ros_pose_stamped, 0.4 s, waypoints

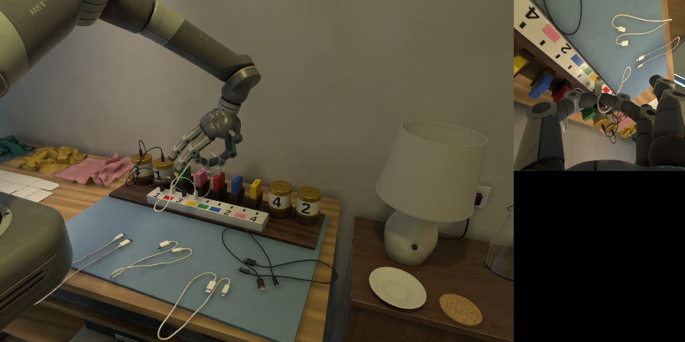R 671 3 221, -13 33 -94, -75 58 31, 5, tips 0 -17 159, 30 94 176, 0 11 161, -30 95 177. Base. Camera -74 -423 627, 84 30 -45, 36 -93 4
pose: {position: {x: 0.6711, y: 0.0028, z: 0.2215}, orientation: {x: -0.420, y: 0.890, z: 0.179, w: 0.013}}
gripper: {position: 0.0050}
thumb: {thumb_x: 0.0000, thumb_y: -0.0172, thumb_z: 0.1588}
index: {index_x: 0.0303, index_y: 0.0941, index_z: 0.1764}
middle: {middle_x: 0.0000, middle_y: 0.0111, middle_z: 0.1609}
ring: {ring_x: -0.0303, ring_y: 0.0946, ring_z: 0.1766}
base: {forward: 0.0000, left: 0.0000, turn_left: 0.000}

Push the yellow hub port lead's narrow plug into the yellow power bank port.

pose: {position: {x: 0.7421, y: -0.0383, z: 0.2250}, orientation: {x: -0.607, y: 0.776, z: 0.134, w: 0.109}}
gripper: {position: 0.0000}
thumb: {thumb_x: 0.0000, thumb_y: -0.0072, thumb_z: 0.1527}
index: {index_x: 0.0303, index_y: 0.0944, index_z: 0.1763}
middle: {middle_x: 0.0000, middle_y: -0.0047, middle_z: 0.1516}
ring: {ring_x: -0.0303, ring_y: 0.0951, ring_z: 0.1759}
